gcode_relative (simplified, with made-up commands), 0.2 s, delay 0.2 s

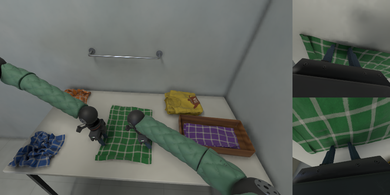R 699 -117 16, 15 -31 -94, 90 43 0, 41. L 588 118 15, 9 -19 -98, 90 43 0, 41. Base. Camera 264 -315 745, 68 36 -64, 48 -88 2

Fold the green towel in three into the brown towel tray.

T1 G91 G1 X0.3 Y0.0 Z0.4 A-0.1 B-0.1 C0.0 S38.4
T2 G91 G1 X0.1 Y0.0 Z0.4 A0.1 B0.1 C0.2 S36.6
